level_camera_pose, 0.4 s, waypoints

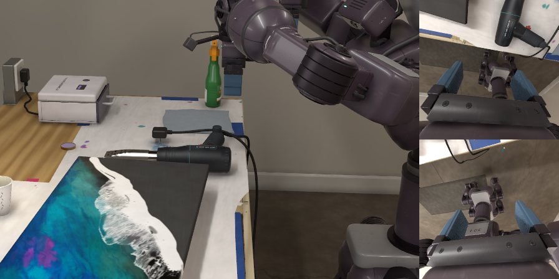R 226 394 1904, 0 100 0, 2 0 100, 94. L 64 453 1545, 0 100 0, 2 0 100, 94. Camera 1559, 1 36 93, 100 -3 0
R557599726500600500502500600094 L516613636500600500502500600094

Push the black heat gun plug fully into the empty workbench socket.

L493628664500600500501500600064
